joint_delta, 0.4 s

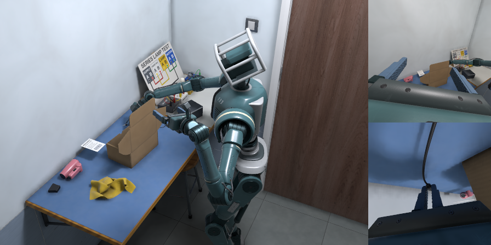R joints 57 38 -66 59 81 -37 157, 677 -254 50, 60 36 -72, -54 84 -3, 11. L joints 14 64 53 120 -59 76 -22, 329 337 550, 68 -73 -7, -72 -65 -25, 110. Torso joints 444. Base. Camera 95 1679 1460, 10 -81 -58, -99 -12 0

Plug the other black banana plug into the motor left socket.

R596589464613488359481489 L501503499499501499501500 T499 B500500500
